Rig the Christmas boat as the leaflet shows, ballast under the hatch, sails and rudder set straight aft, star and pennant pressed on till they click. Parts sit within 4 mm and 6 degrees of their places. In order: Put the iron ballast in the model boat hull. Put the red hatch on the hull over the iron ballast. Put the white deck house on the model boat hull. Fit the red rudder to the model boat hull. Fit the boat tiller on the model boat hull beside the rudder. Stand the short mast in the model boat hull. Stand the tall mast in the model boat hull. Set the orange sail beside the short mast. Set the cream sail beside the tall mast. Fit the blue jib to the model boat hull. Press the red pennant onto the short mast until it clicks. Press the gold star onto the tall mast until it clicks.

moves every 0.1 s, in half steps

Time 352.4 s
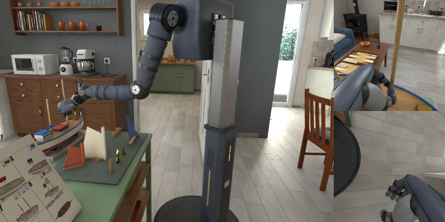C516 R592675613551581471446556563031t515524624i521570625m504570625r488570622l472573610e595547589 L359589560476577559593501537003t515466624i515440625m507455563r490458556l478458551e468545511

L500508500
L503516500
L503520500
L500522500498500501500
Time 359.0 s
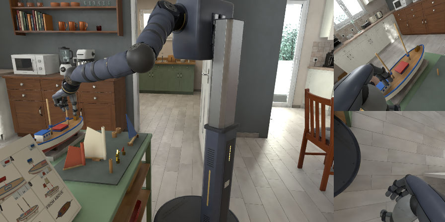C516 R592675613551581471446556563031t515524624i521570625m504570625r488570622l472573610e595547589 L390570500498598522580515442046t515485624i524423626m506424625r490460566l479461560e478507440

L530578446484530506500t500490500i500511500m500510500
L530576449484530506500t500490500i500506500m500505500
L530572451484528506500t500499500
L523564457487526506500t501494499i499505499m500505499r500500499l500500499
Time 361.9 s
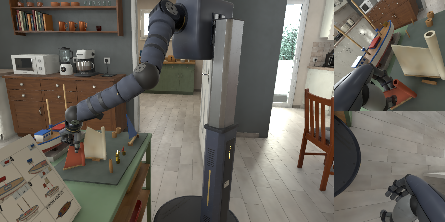C516 R592675613551581471446556563031t515524624i521570625m504570625r488570622l472573610e595547589 L399607483496600506557507418012t516467624i524439625m506440625r490460566l479461560e480523451

Lt499497500i500504500m500504500
Lt499496500i500504500m500504500
Li500504500m500504500
Lt500496500i500505500m500504500
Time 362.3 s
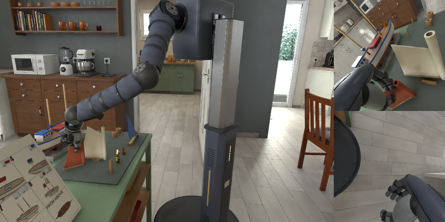C516 R592675613551581471446556563031t515524624i521570625m504570625r488570622l472573610e595547589 L399607483496600506557507418003t515463624i524444625m506445625r490460566l479461560e480523451

Lt500496500i499505500m500505500
Lt500496500i499505500
Lt501497499i499501499m500501499l500500499
Lt501491496i499502498m500503497r500500498l500500498
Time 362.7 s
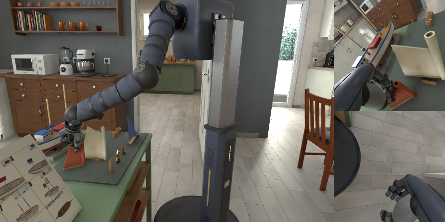C516 R592675613551581471446556563031t515524624i521570625m504570625r488570622l472573610e595547589 L399607483496600506557507418000t515462625i524447625m506447625r490460566l478461560e480523451

Lt502486494i499504497m500505496r500500497l501500497
L500498500i499506498r500500497
L500484500t501488496r500500497l501499497
L500470500t501489496m499506497r500500497
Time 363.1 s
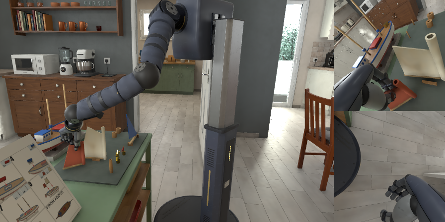C516 R592675613551581471446556563031t515524624i521570625m504570625r488570622l472573610e595547589 L399605483496600506557507418000t515460624i524447625m506447624r490460562l479460556e481522450

L500464500r500500497l501500498
L500468500r500500497l500500498e500476479
L498480501
Lr500499497l500500498
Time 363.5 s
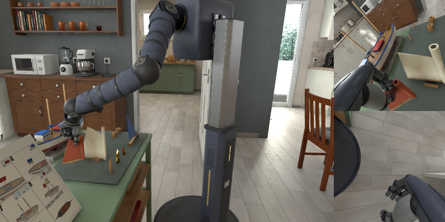C516 R592675613551581471446556563031t515524624i521570625m504570625r488570622l472573610e595547589 L399599483496600506557507418000t515460624i524447625m506447624r490460559l479460554e481518446

hold
Ll500499498
hold
Lr499499499e514524517
Le527548538
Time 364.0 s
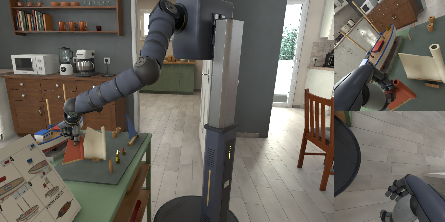C516 R592675613551581471446556563031t515524624i521570625m504570625r488570622l472573610e595547589 L398599483496600506557507418000t515460624i524447625m506447624r490459557l478459552e482519448

Le529558549
Lm500505498r500498499l500499499e524558556
Le518556561
Le512552566
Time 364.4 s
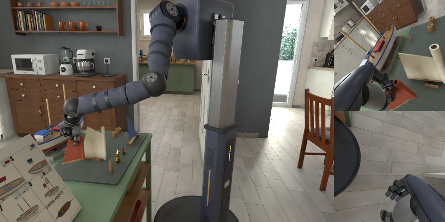C516 R592675613551581471446556563031t515524624i521570625m504570625r488570622l472573610e595547589 L398599483495600506557508418000t515460624i524447625m506447625r490457556l478458551e487532459

Le506538553
hold
hold
hold
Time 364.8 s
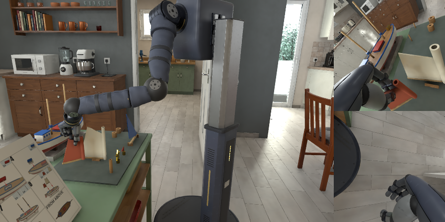C516 R592675613551581471446556563031t515524624i521570625m504570625r488570622l472573610e595547589 L398599483496600506557507418000t515460624i524447625m506447625r490457556l478458551e488537466

L497476503499498498500
L492448506500496500500
L487422509500494500500
L483406511500492500500
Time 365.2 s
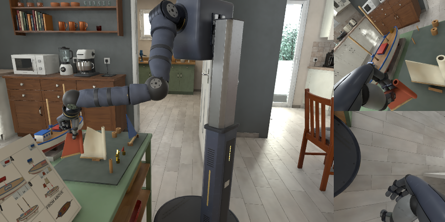C516 R592675613551581471446556563031t515524624i521570625m504570625r488570622l472573610e595547589 L397590484496600505559507420000t515460624i524447625m506447625r490457556l478458551e489535464

L482398513500492500500
L482396513500490500500e487486485
L482396513500490500500
L482396513502492499500
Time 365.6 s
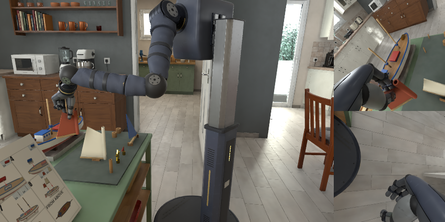C516 R592675613551581471446556563031t515524624i521570625m504570625r488570622l472573610e595547589 L393567487495600505565507424000t515460624i524447625m506447625r490457556l478458551e486532460

L482396513502492499500t500489496m500506497
L479396515500490500500
L470400520500486500500
L461408528502480499500
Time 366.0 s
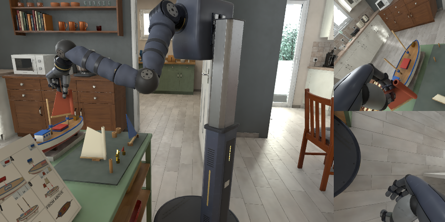C516 R592675613551581471446556563031t515524624i521570625m504570625r488570622l472573610e595547589 L388545490495600505571507429000t515460624i524447625m507447625r490457556l478458551e478527456

L446426538502474499500
L434444548502468499500
L426466552501464502500
L423482555501462502500
